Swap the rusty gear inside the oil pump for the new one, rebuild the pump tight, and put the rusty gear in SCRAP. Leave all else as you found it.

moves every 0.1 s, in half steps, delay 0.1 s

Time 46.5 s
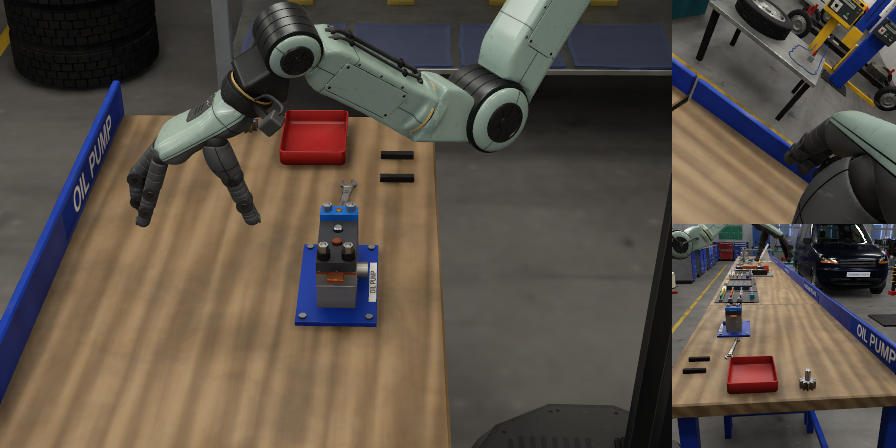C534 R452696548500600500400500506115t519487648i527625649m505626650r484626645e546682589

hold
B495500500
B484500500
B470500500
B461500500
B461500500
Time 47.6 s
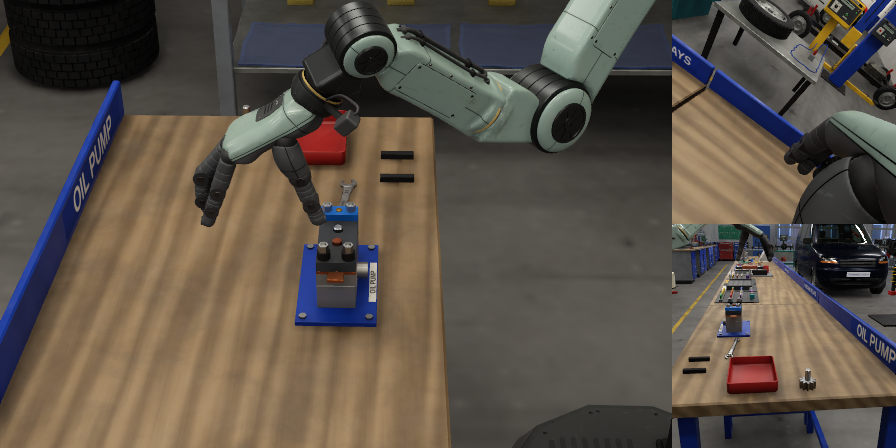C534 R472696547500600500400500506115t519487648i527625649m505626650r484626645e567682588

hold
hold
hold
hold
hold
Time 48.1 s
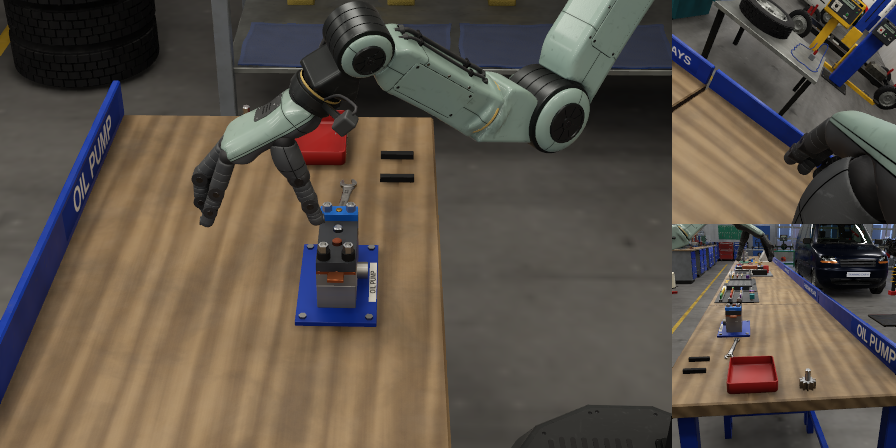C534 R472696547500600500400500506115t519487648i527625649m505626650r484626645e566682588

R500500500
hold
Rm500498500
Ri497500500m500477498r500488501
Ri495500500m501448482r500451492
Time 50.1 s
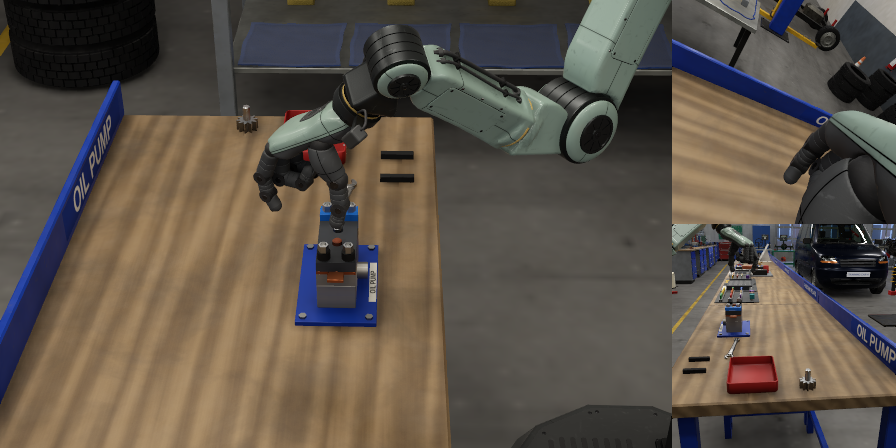C534 R488708568500600499414500551044t520511648i520595642m508553590r486548580e581691596

R552540572503546500500t501509484i502492489
R548538567501544498500t502507486i502491495
R543534560501540498500t502507491i501490499
R535526547501530498500t501509496i501495500
R524518535501522498500t500510499i500495500
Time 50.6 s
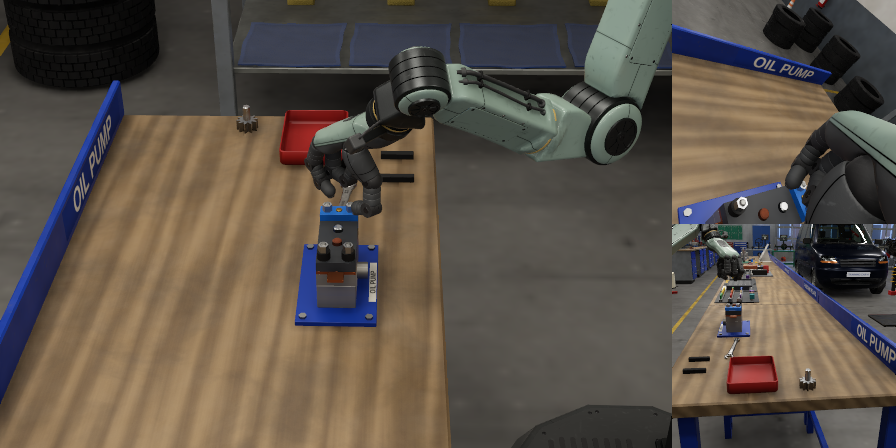C534 R501717585499600499439500580022t522526629i523581631m508553590r486548580e591696603

R513512519501514498500i500496500
Rt500506500
Rt500501500
Rt500501500
Rt500502500
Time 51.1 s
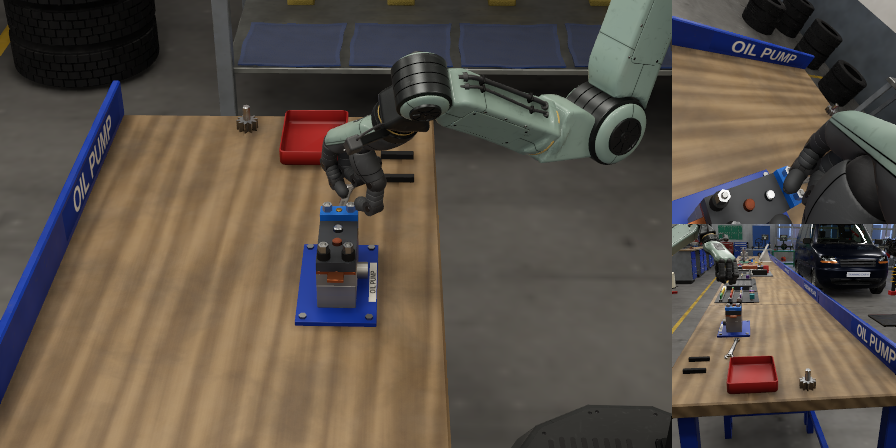C534 R502718588500600500444500583013t522533629i523577631m508553589r486548580e592696603

R500500500500494500500t500500499i500497499r500500499
R496502499500484500500t501503498i501494498m500500497r500500497
R493506500500472500500t500500499i500499500m500500501r500500499
R490508497500460500500t500501500i500502500m500500501r500500501
R486512495500450500500
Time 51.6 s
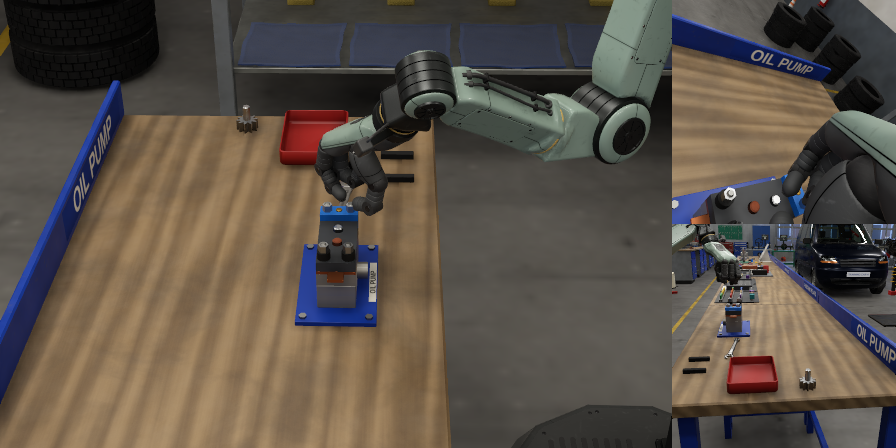C534 R501720587500600500429500570009t522536628i524575630m508552589r487548579e595697606

R484514496500442500500i500501500
R484512496499438502500
R484512496499438502500
R485514494499436502500
R485514494499436502500
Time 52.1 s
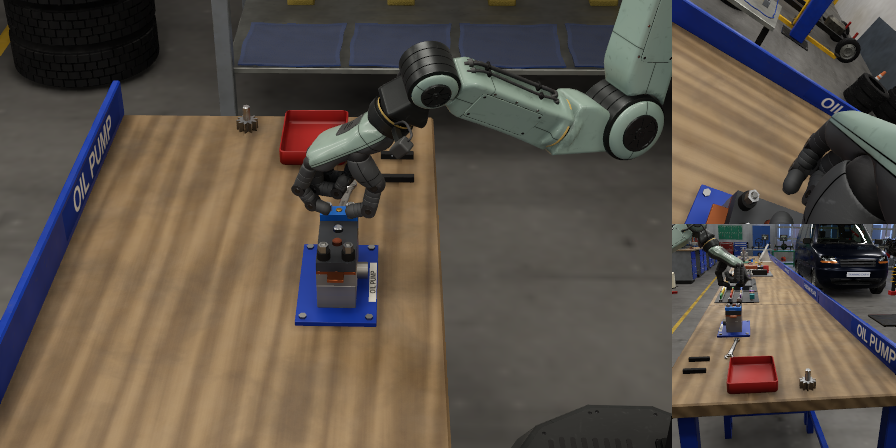C534 R496724586501600501402501519010t522536628i524576630m508553590r486548580e601699612

R482514494499436502500
R482514494499436502500
R484514496497442500500
R485510497497448500500
R488508496499458502500
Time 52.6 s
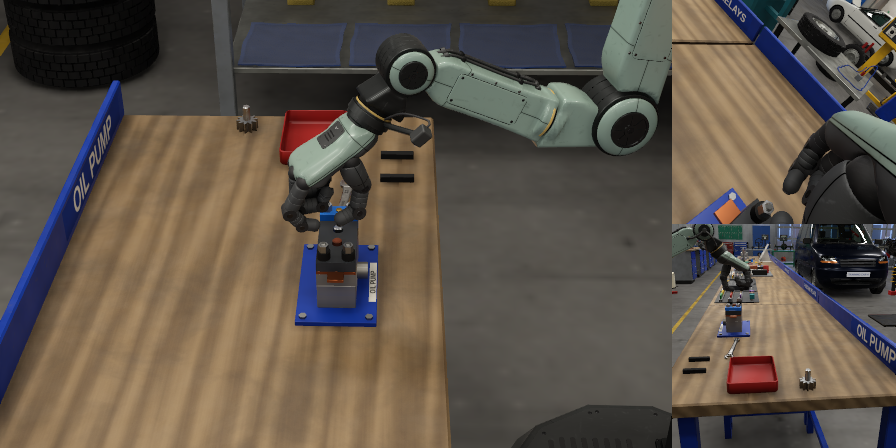C534 R492727584500600500407500463010t522536628i524576630m508553590r486548580e598698614

R491506499500470500500
R496504499500482500500
hold
hold
R500502500
R500514497
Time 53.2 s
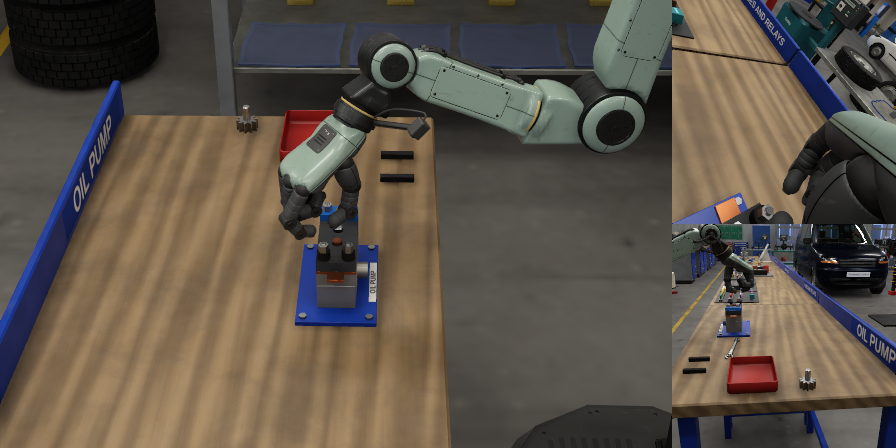C534 R490728584500600500414500449010t522536628i524576630m508553590r486548580e595698615

R498526496
R498530496
R498528499
R500522500
R502516501
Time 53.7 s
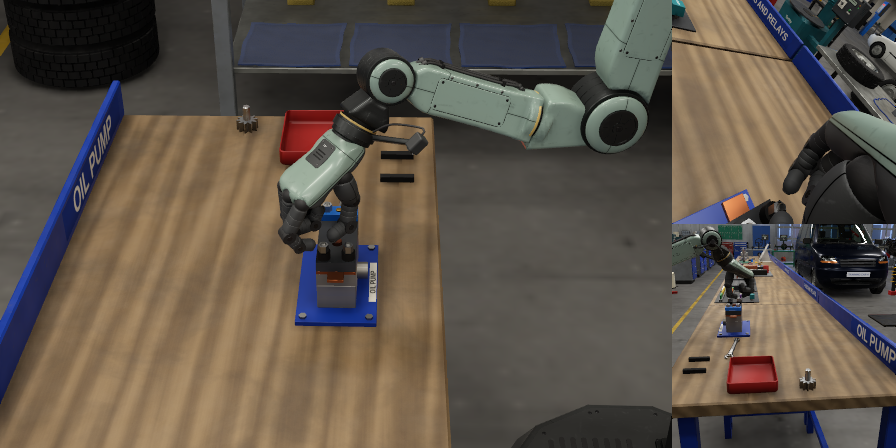C534 R490735583500600500414500449010t522536628i524576630m508553590r486548580e596698615

R500508500
hold
R500500500
hold
Rt500501500i500499500
Rt500505500i500495500
hold
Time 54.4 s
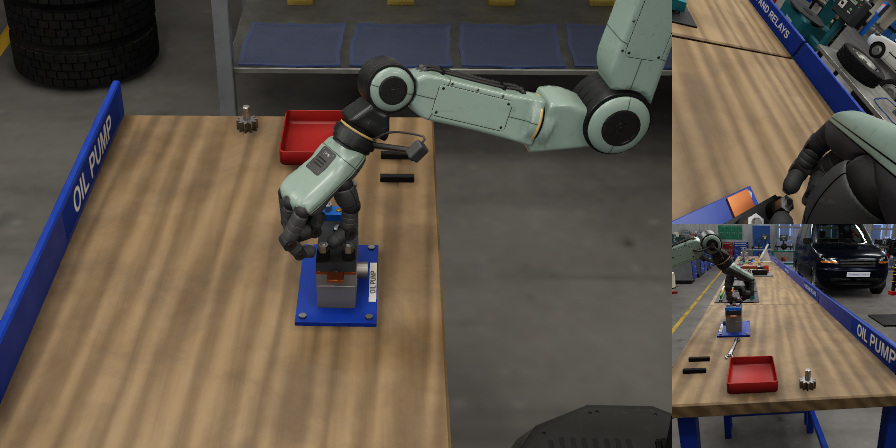C534 R490737583500600500414500449009t522537628i524576630m508553590r486548580e597698615

Rt500500501i501495500
Rt500497500i501495500
Ri501495500
Rt500501499i500499499r500500499
Rt500506498i500497498m500500497r500500497
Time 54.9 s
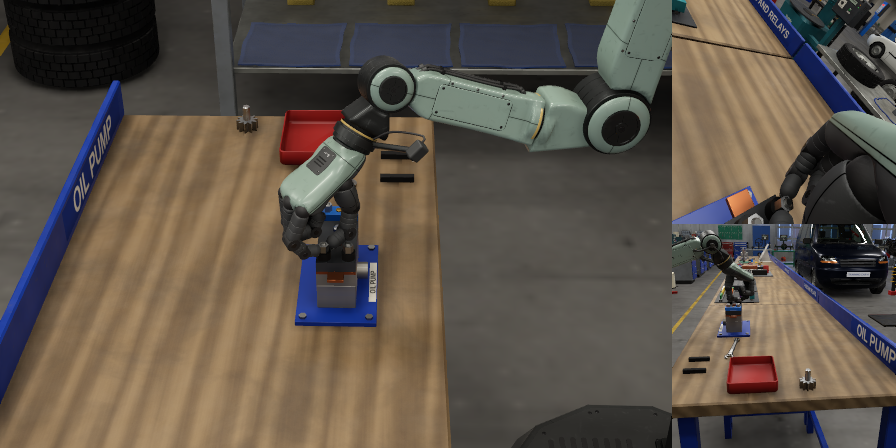C534 R490736583500600500414500449005t522536629i525569631m508553590r486548580e597698615

Rt501510496i501493495m500500496r500500496
Rt501512495i502490494r500500496
R500500500500496500500m500500496r500500496
R498500499500472500500t501513495i502488494m500500496r500500497
R498500499500446500500m500500496r500501497
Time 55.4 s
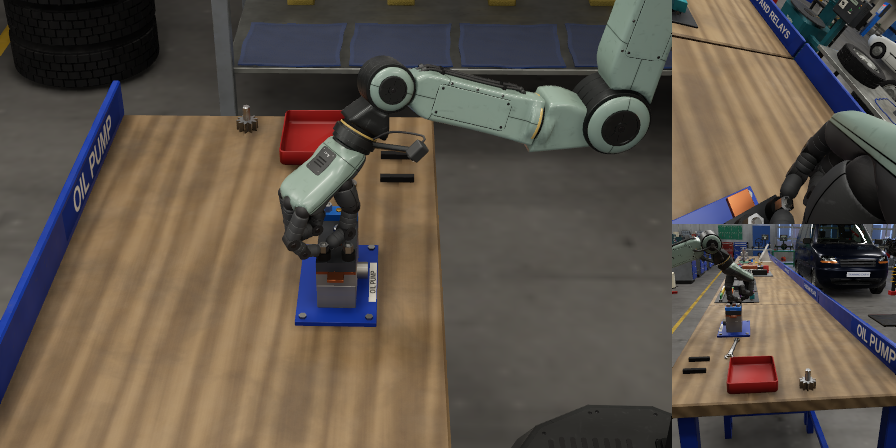C534 R490737583500600500416500446004t522538629i524570630m508553584r487548574e595698615

R498500499498436499500m500500496r500501497
R498500499498432499500m500500496r500501497
R500500497500432500500
R500500497500432500500m500501497r500501497
R500500497500432497500
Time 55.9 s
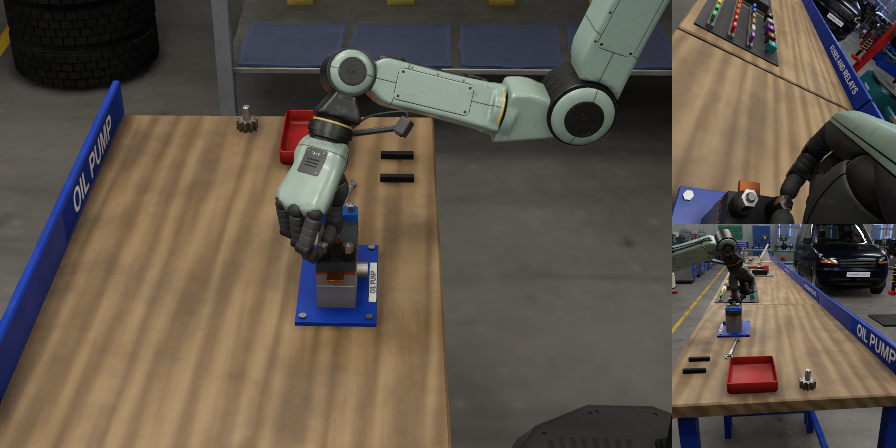C534 R490736582499600500463500407004t522538629i524570631m508553578r486550570e579693616

R500500497500438497500
R500500500500462500500m500500499r500502499
R500500500
hold
hold
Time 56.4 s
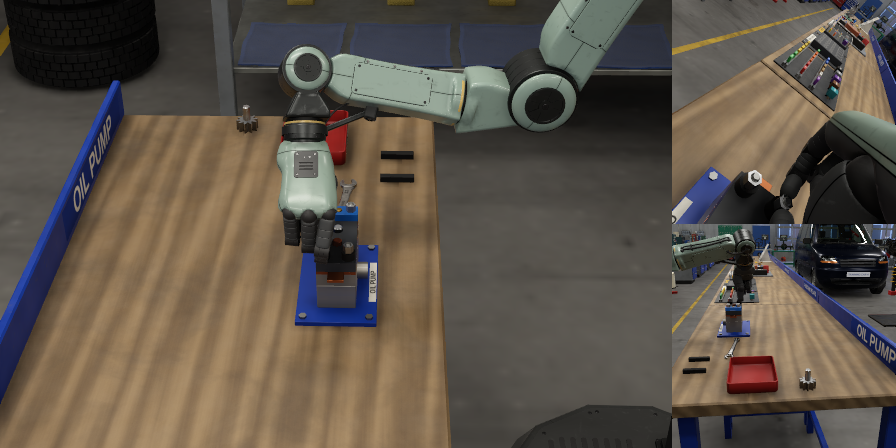C534 R490736582500600500499500400004t522539629i524570631m508554576r486552567e570689616

Rt501506497i501494497
R496500502t501500500i500499500
R487500501t500499500i500501500
R482498502
R486498509t500498500i500502500
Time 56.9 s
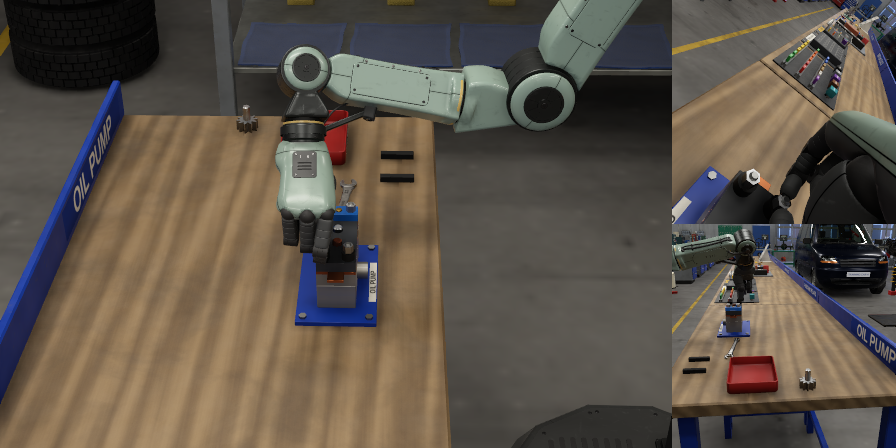C534 R488736582500600500499500400005t522538629i524570631m508554576r486552567e568688616

R495500514i500504500m500499505r500498504
R512500511t500501500m500500507r500497507
R525500506m500500507r500497508
R533500502i500499499m500499506r500499506
R532500496i500496498m500499504
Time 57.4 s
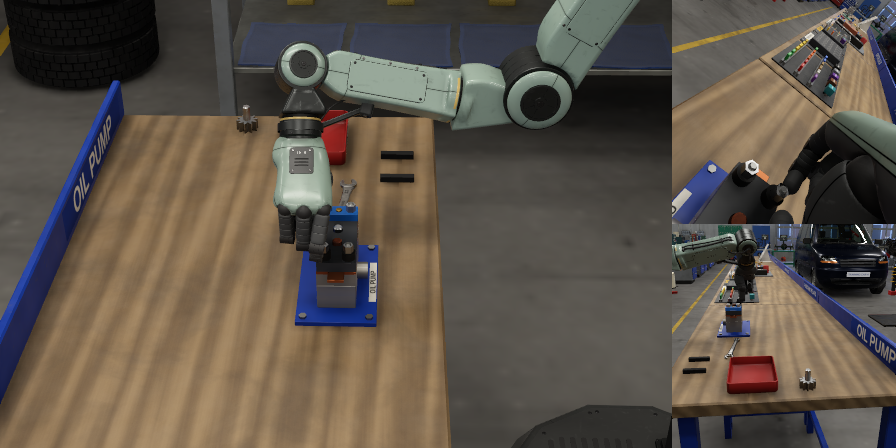C534 R490736584500600500499500400008t522538629i523578632m508553583r487549575e572690617

R519500484i500495498
R501500471i501496498
R475500477i500499500m500500502r500500501
R455500494r500499502
R461500514t496503499
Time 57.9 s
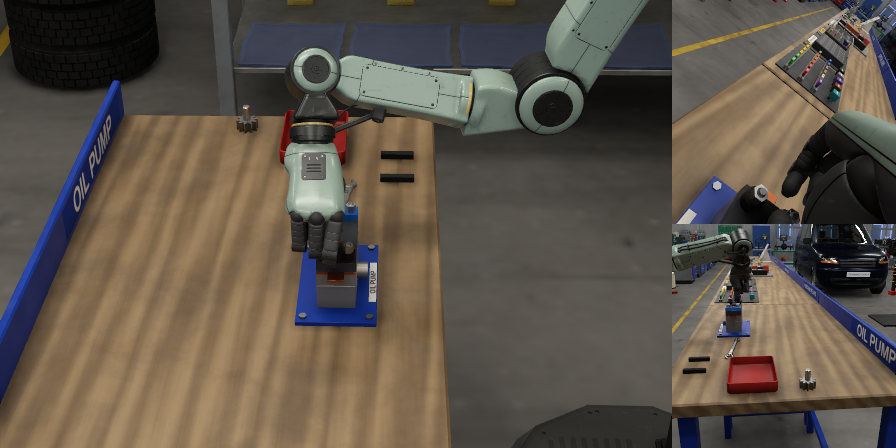C534 R491736580500600500499500400008t527535630i524573630m508552587r486549577e569688615

R481502526t495506498r500500501
R508502523t499502499m500500501
R528498513r500500501
R535498503
R532500496
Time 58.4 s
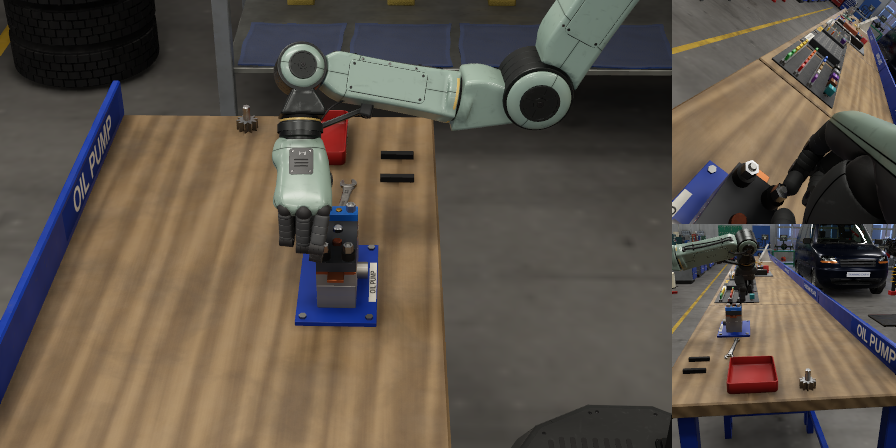C534 R490736584500600500499500400006t522539629i523577632m508552589r487548579e572690617

R517502483t501500500i501496497
R498500472i501498498
R474500478i500499500
R457500494i500500501m500501501
R461500514
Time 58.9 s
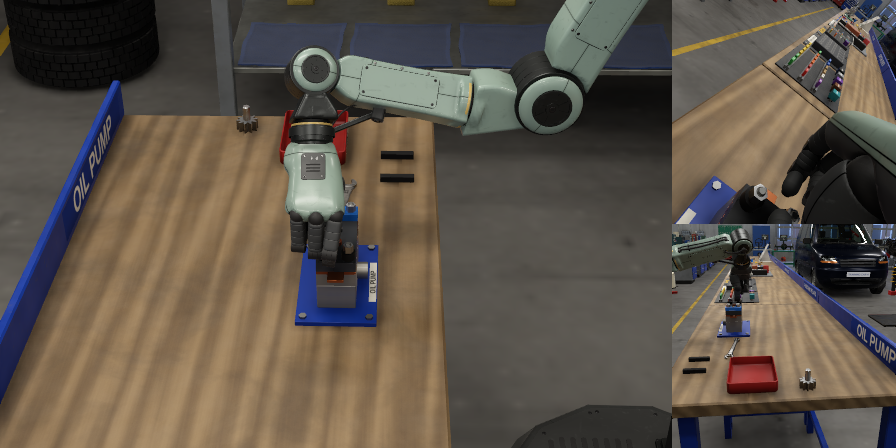C534 R491736580500600500499500400008t526535630i524573630m508552589r487548580e569688615

R481502526t496505498
R508500523
R529498511t499500500
R535498503t500499501
R532500496
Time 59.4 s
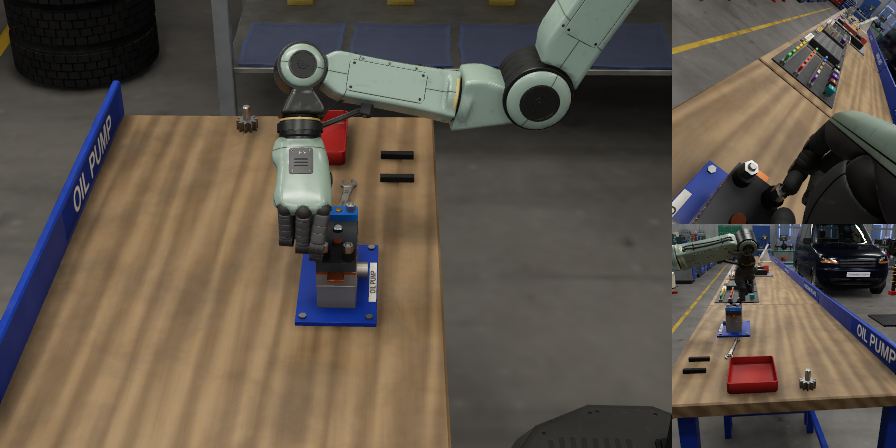C534 R490736584500600500499500400007t522539628i523577632m508553590r487548580e572690617

R517500483i500496498
R498500472i500498499
R474500478
R457500494i500501500
R463500513t497504499i500501500
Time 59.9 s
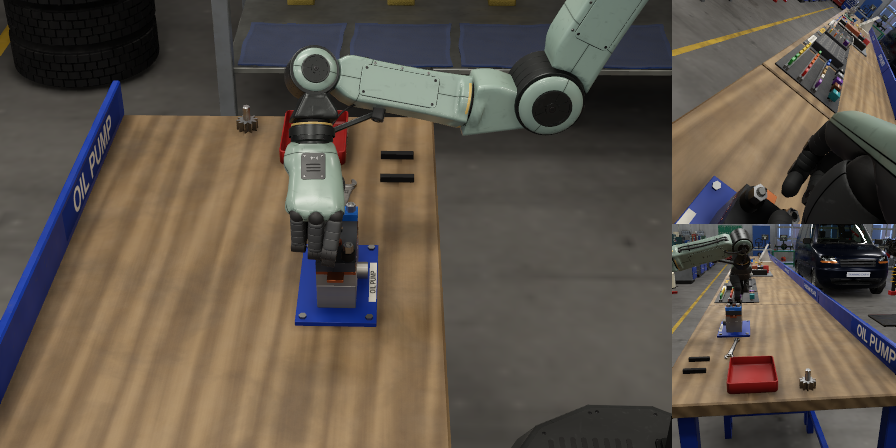C534 R491736580500600500499500400009t525535630i524573630m508553590r487548580e569688615

R484502525t498506498
R508500523t500502499
R526498512
R532498503i500499500
R530500497
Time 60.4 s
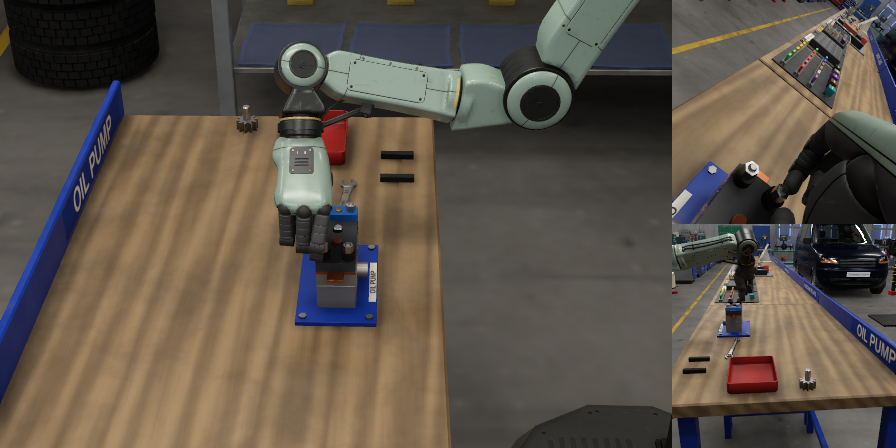C534 R490736584500600500499500400007t522540629i523577632m508553590r487548580e571689617

R517502483i501495498
R501500471
R475500477i500499500
R456500493i500501501
R461498514
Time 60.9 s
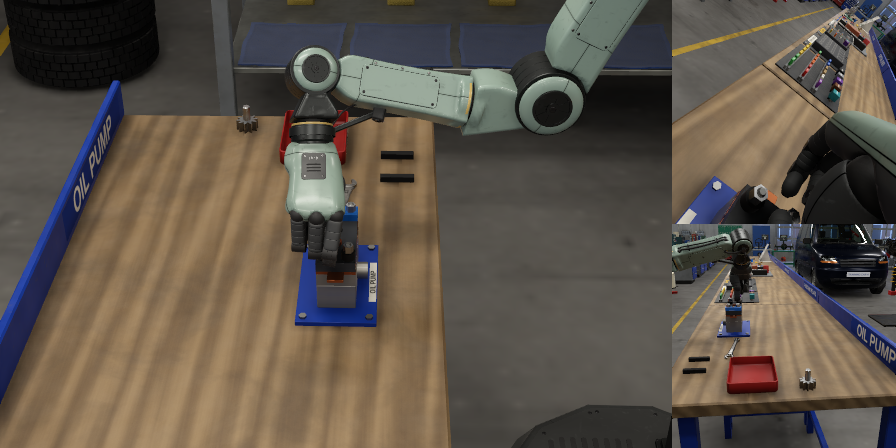C534 R491736580500600500499500400009t525535630i524573630m508553590r487548580e569688615

R481500526t497505498
R496500522
Rt500501500
Rt501500501
Rt501499500
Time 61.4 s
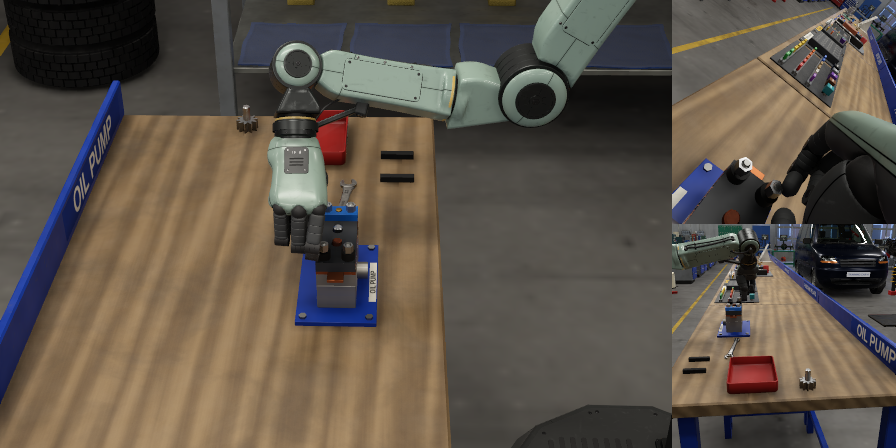C534 R487736584500600500499500400005t522540629i524574631m508553590r487548580e567687617

R498502499
hold
R508500503
R521498505
R529500501
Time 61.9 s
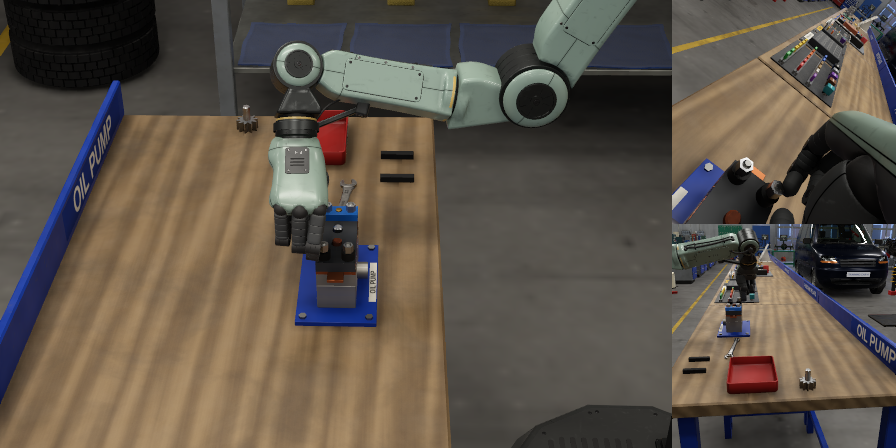C534 R488736584500600500499500400006t522539628i524575631m508553590r487548580e569688617

R533502499
R527502490i501496498
R510498475i500496498
R487500473i500499499
R462500485
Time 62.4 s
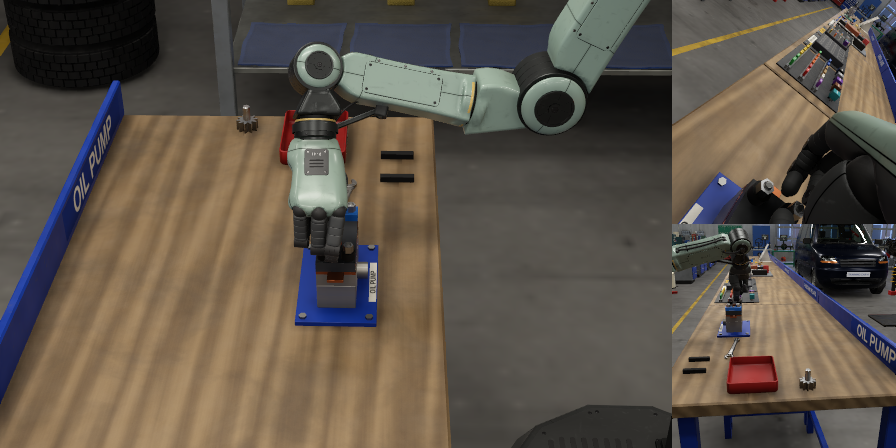C534 R493736581500600500499500400005t523539628i524573630m508553590r487548580e572690615

R458500504
R469500522t495504499
R496502526t497504499
R520498517t499501500
R533498506
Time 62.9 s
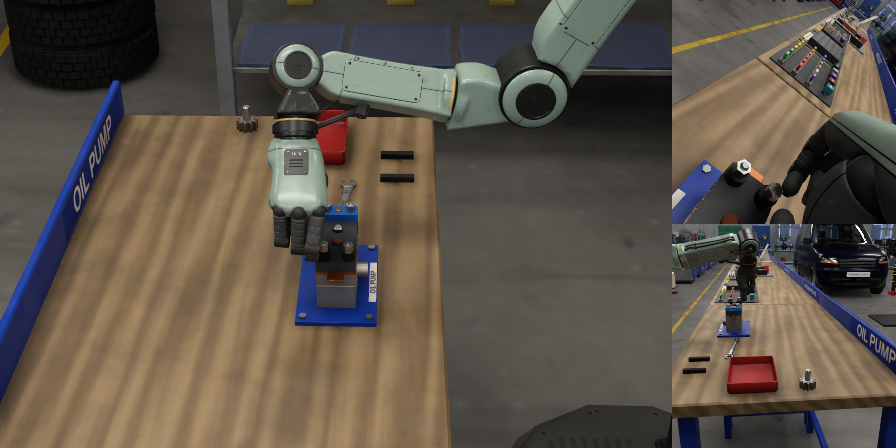C534 R488736584500600500499500400005t521539628i524573630m508553590r487548580e569688617

R534498500t501500500i500499500
R527502490
R509500474i500497499
R485500472i500499500
R462500485
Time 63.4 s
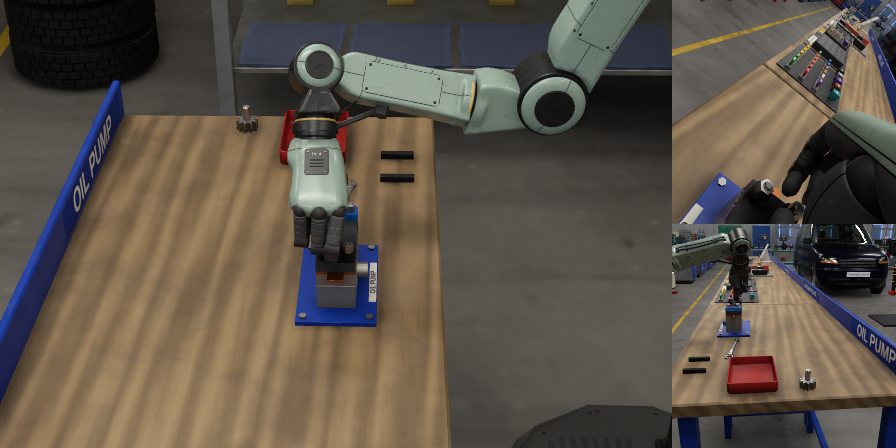C534 R493736581500600500499500400005t522539629i524574630m508553590r487548580e572690615

R458500504
R469500522t495504499
R496502526t497504499
R519500518t499501500
R531498508
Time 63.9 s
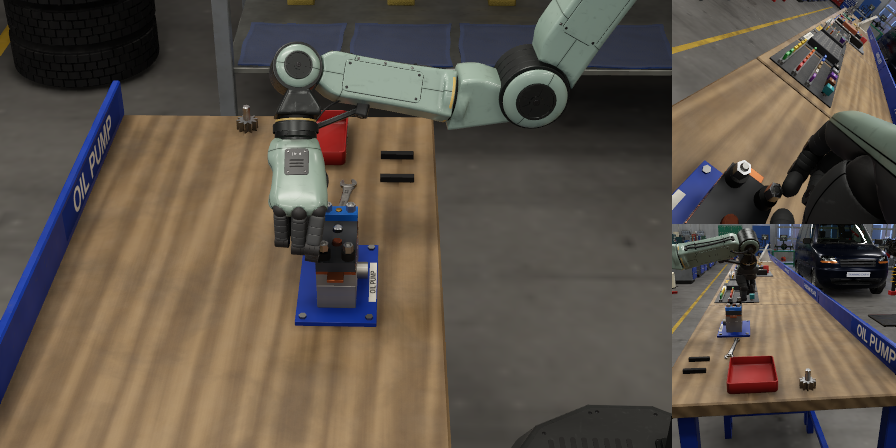C534 R487736584500600500499500400005t522539629i524574631m508553590r487548580e568688616

R533498499t501500500
R527500487i501496498
R510500475i501497498
R487500473
R462500485
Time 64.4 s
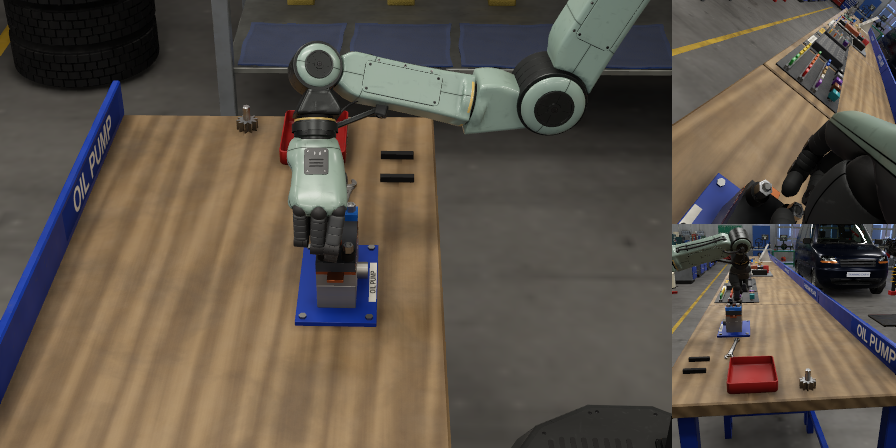C534 R493736581500600500499500400005t522539629i524573630m508553590r487548580e573690615

R456500506i499500500
R469500522t495504498
R496502526t498504498
R520498517t500501500i500500501
R533496506
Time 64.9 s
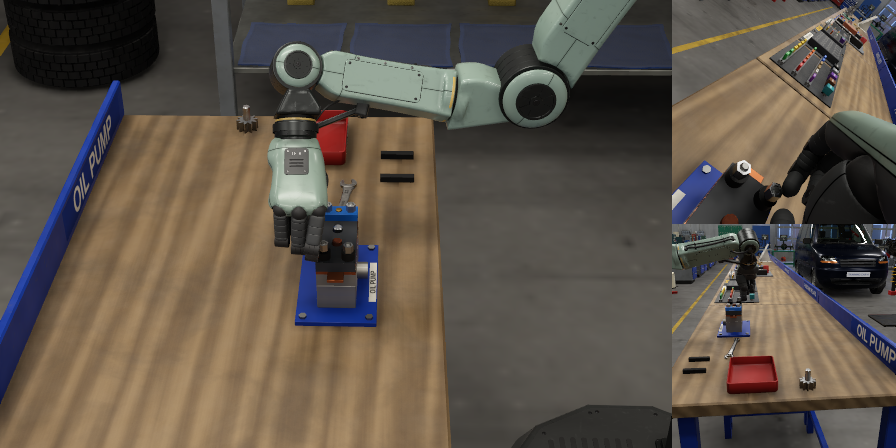C534 R488736584500600500499500400005t522539628i524573630m508553590r487548580e569688617

R533500499
R525502489i501496498
R509500474
R487500473
R463500486i500501500
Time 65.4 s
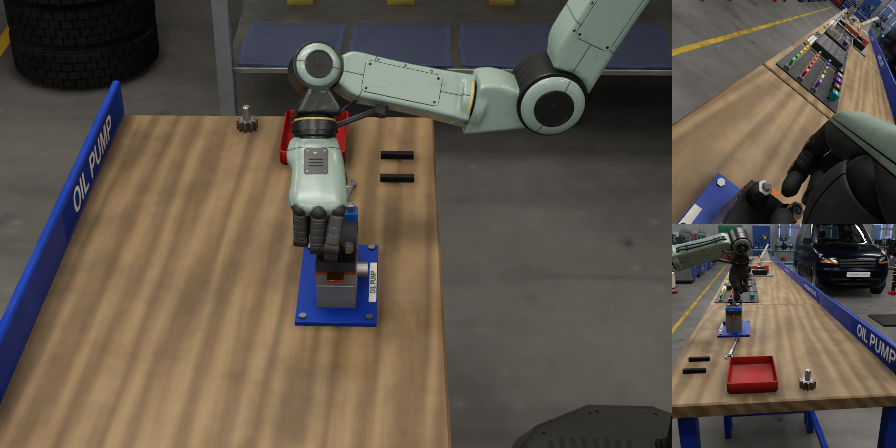C534 R493735581500600500499500400005t522539629i524573630m508553590r487548580e572690615

R458500504
R469500522t496505498
R496500526t498504498
R520498517t500501499
R533498506
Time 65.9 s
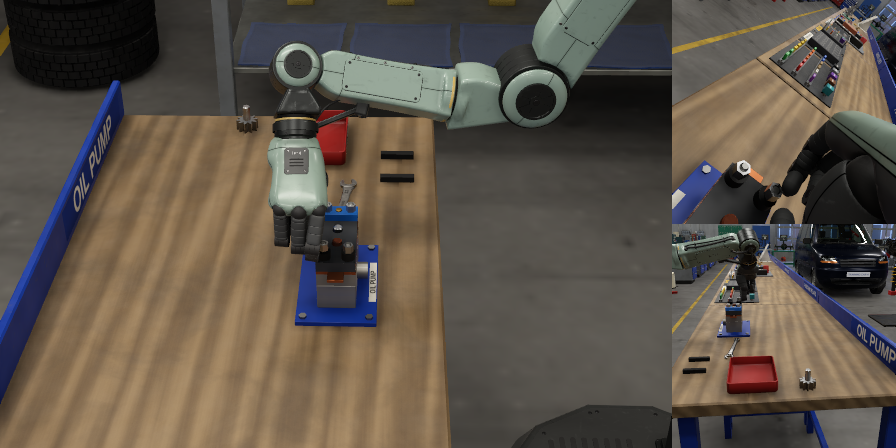C534 R488735584500600500499500400005t522540628i524574631m508553590r487548580e569688617

R533500499i500498500
R526502499i500496499
R510500500i500497499
Rt500499500
Ri500500499
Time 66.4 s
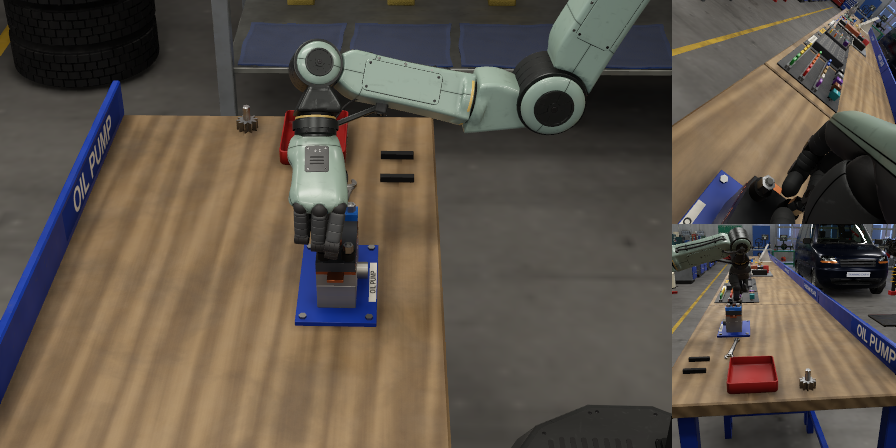C534 R494735584500600500499500400004t522540628i524573631m508553590r487548580e574691617

Ri500501500
R500500490
R499500474
R484500474
R463500486
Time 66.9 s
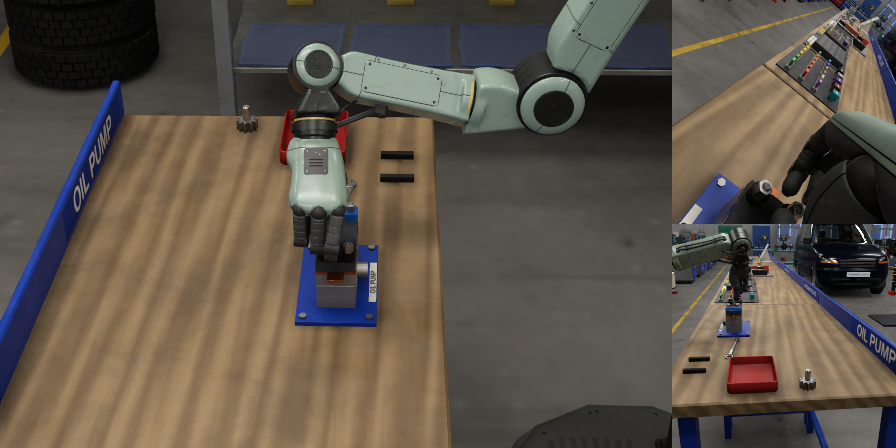C534 R493735582500600500499500400006t522539628i524574630m508553590r487548580e573690616

R456498506t498502500
R469500522t495504499
R494502525t497504499
R520500517t500501500
R533496506
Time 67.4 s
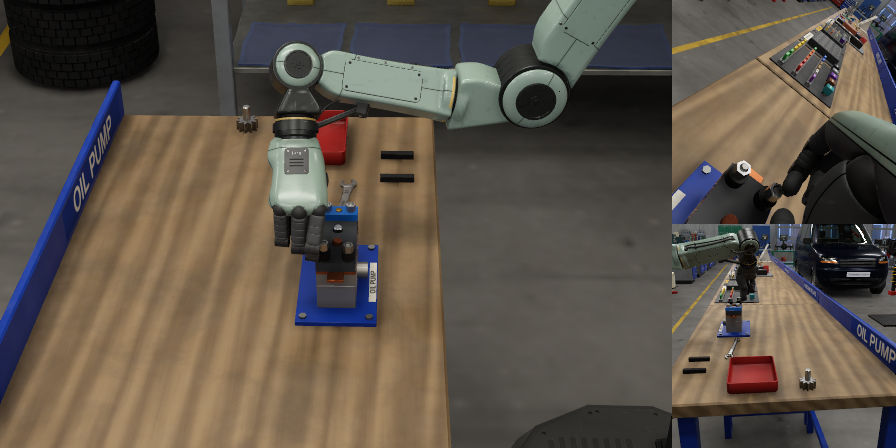C534 R487736584500600500499500400005t521540629i524574630m508553590r487548580e569688617

R534498500i500499500
R525502489
R509502474i500496499
R485500472i500499500
R462500485
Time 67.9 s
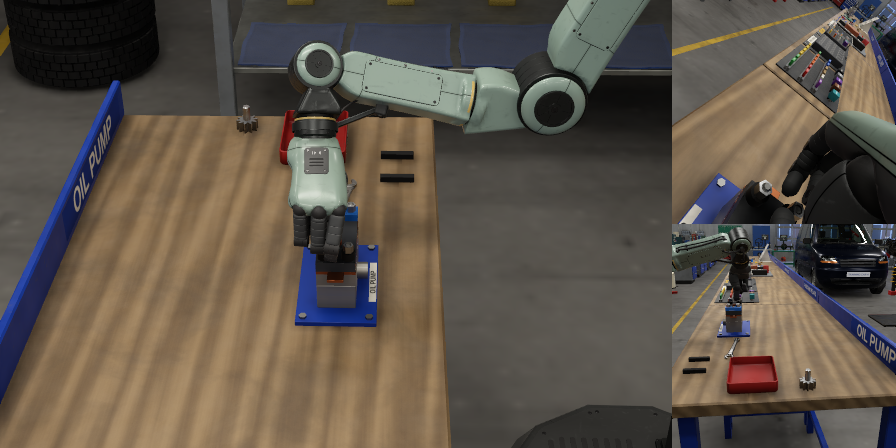C534 R493735581500600500499500400005t522539629i524573631m508553590r487548580e572690615

R456498506
R469498522t495505498
R496502526t498504498
R520500517t500501500
R533498506
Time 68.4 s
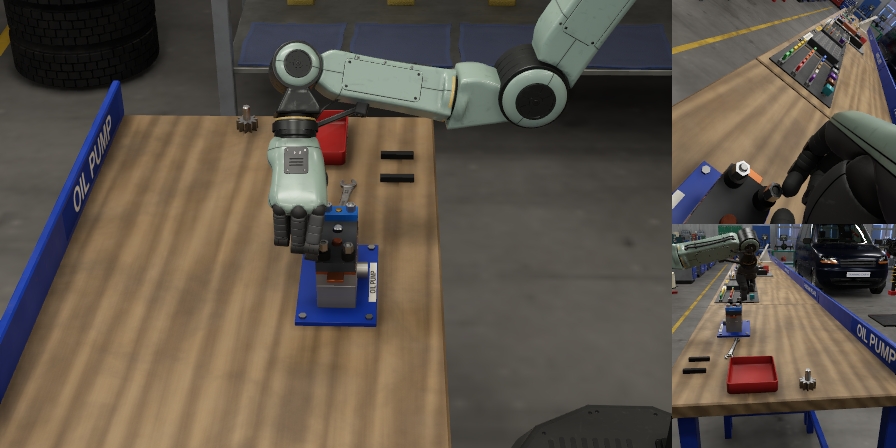C534 R488736584500600500499500400005t521540628i524574631m508553590r487548580e569688617

R534498500i500499499
R527502490
R509500474i501497498
R485500472i500499500
R462500485
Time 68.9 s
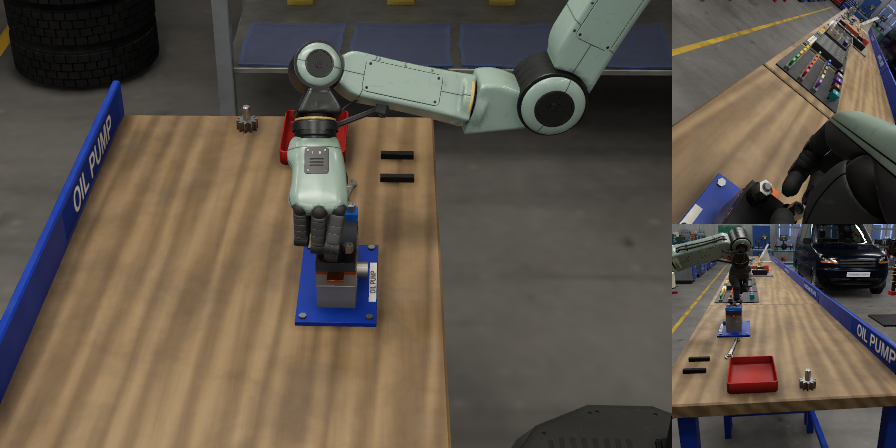C534 R493735581500600500499500400005t522539629i524574630m508553590r487548580e572690615

R458500504
R469500522t496505498
R496500526t498504498
R519498518t500501499
R531498508
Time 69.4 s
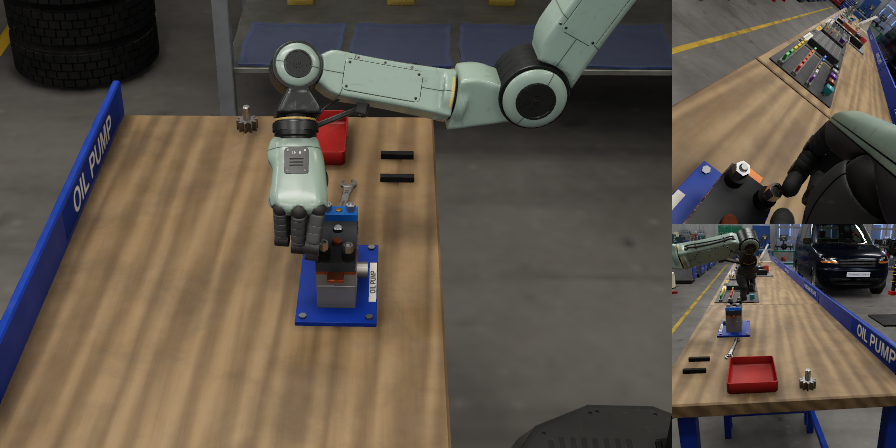C534 R487735584500600500499500400005t522540629i524574631m508553590r487548580e568688616

R534500500t500499500
R528502488i501496498
R509500474
R485500472
R462500485
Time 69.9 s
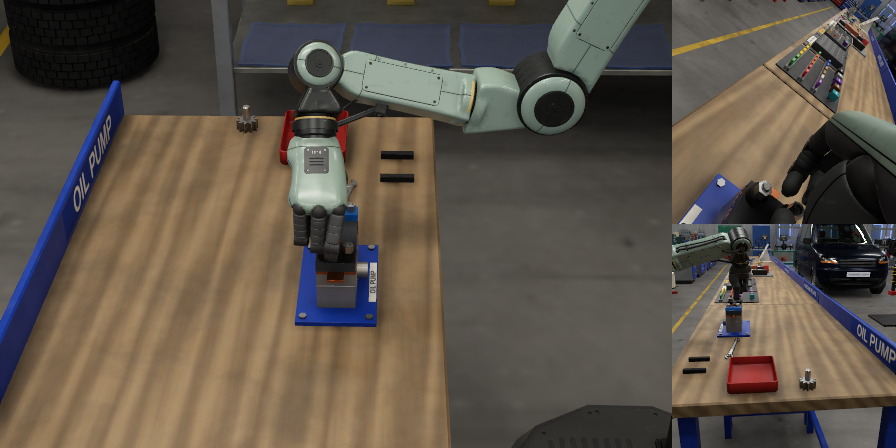C534 R493735581500600500499500400005t522539628i524573630m508553590r487548580e572690615

R458500504
R469500522t496505499
R496502526
R519498518
R531498508
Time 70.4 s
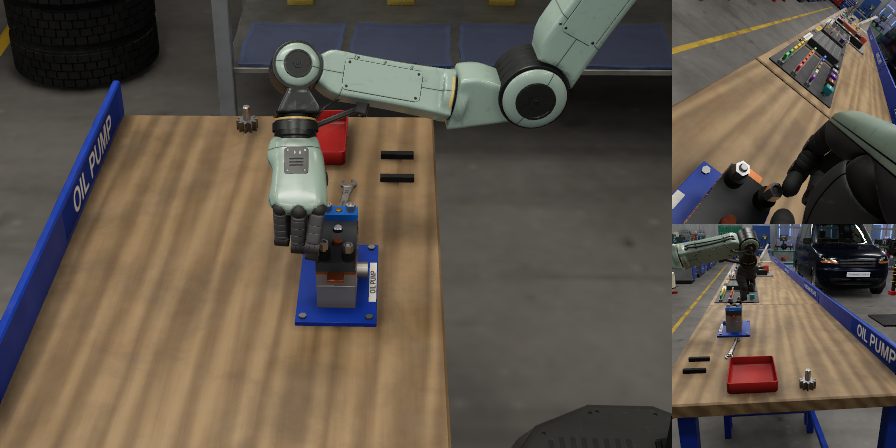C534 R488735584500600500499500400005t522539629i524573630m508553590r487548580e569688617

R534500500i500499500
R525502493t500499500
R504502488i500497499
R488506489i500499499
R482508494
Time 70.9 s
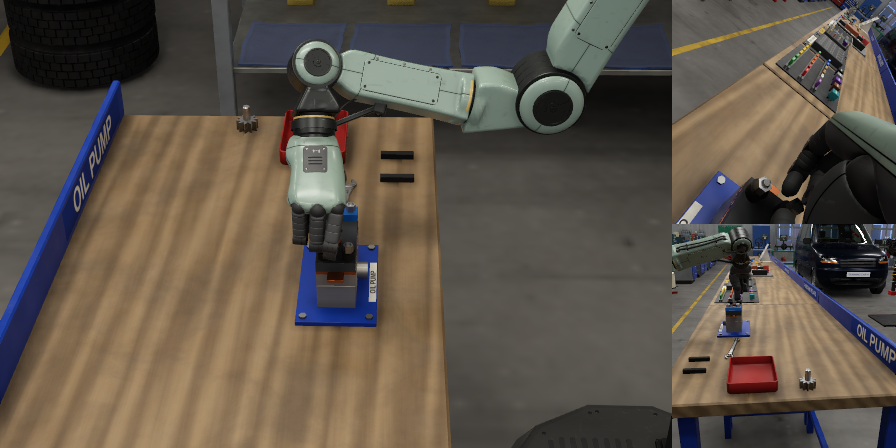C534 R492735583500600500499500400005t522539629i524573631m508553590r487548580e572690616

R484504498
hold
hold
hold
R500500500
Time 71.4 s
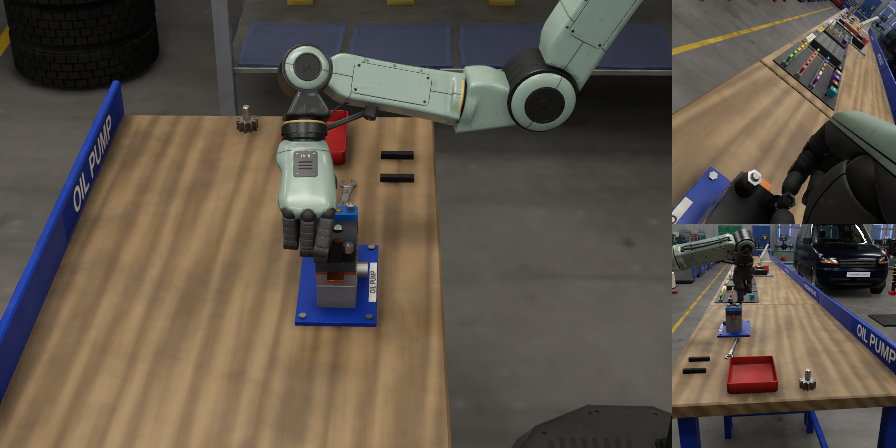C534 R490736582500600500499500400005t522539629i524573630m508553590r487548580e570689616

R496500499
R488496499
R482492502
R487494508
R495498514
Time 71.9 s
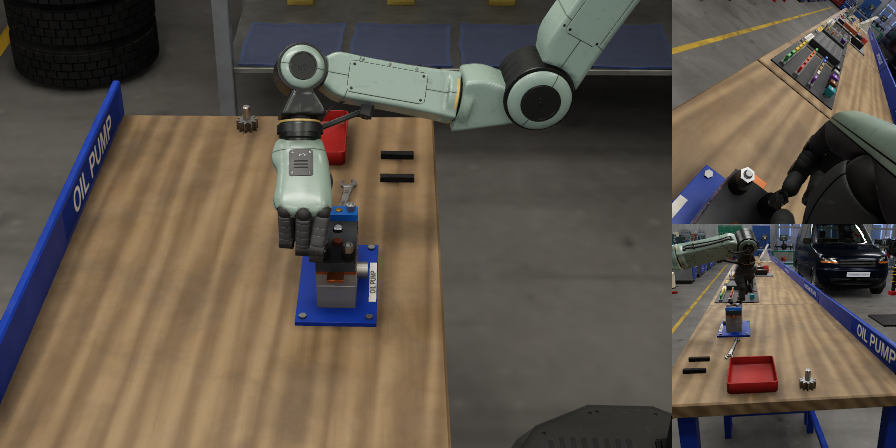C534 R487735583500600500499500400005t522539629i524573630m508553590r487548580e568687616

R512500511
R525500506
R532500501
R530500497i500498500
R517500483i500497500
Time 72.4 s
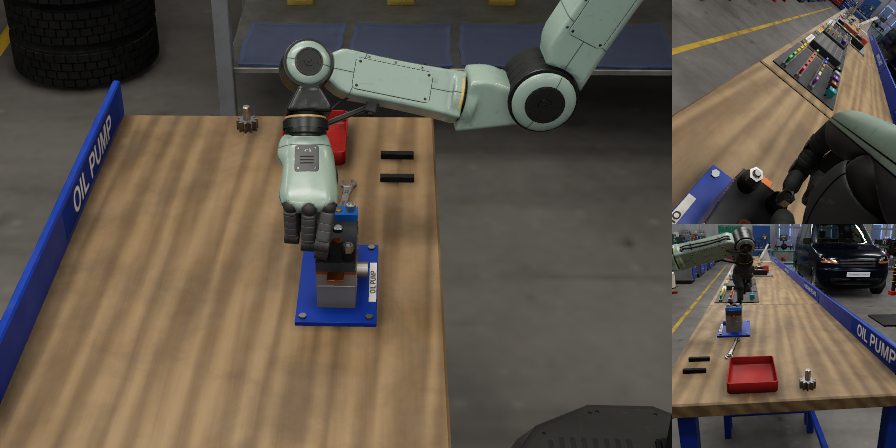C534 R491735584500600500499500400007t522539629i523576631m508553590r487548580e572690617

R501500471
R475502477
R456500496
R462498515t498504499
R486500527t499505498i500500499
